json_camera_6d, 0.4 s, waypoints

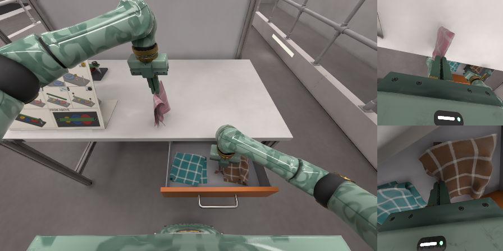R 148 172 613, 7 63 77, 97 12 -19, 4. L -120 -128 500, 1 61 79, 100 0 -1, 4. Base. Head 0 52. Camera 1347, 0 -62 -79
{"right": {"position": [0.148, 0.172, 0.613], "rotation": [0.214, -0.769, 0.603, 0.974, 0.121, -0.191], "gripper": 0.004}, "left": {"position": [-0.120, -0.128, 0.500], "rotation": [0.002, -0.789, 0.615, 1.000, -0.004, -0.008], "gripper": 0.004}, "base": [0.000, 0.000, 0.000], "head": [0.001, 0.906]}

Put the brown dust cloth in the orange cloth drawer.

{"right": {"position": [0.160, 0.156, 0.588], "rotation": [0.191, -0.769, 0.610, 0.981, 0.124, -0.152], "gripper": 0.000}, "left": {"position": [-0.120, -0.128, 0.500], "rotation": [0.002, -0.789, 0.614, 1.000, -0.005, -0.009], "gripper": 0.000}, "base": [0.000, 0.000, 0.000], "head": [0.000, 0.906]}
